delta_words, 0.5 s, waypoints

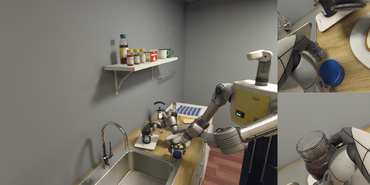R 35 677 1173, -74 52 -42, -50 0 87, 83, tips 10 0 133, 25 99 136, 7 101 135, -11 98 131. L 259 747 1000, 0 100 0, 97 0 -23, 73, tips 11 -6 134, 26 -96 135, 7 -95 135, -11 -46 63. Camera 1697, -1 27 96, 100 4 0

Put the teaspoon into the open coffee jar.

R right 69 up 22 away 40 tipaway 0 open 11t499496500i500507500m500506500r500508500 L right 1 up 70 near 70 tipaway 0 open 12t499505500i500494500m500493500r500502508
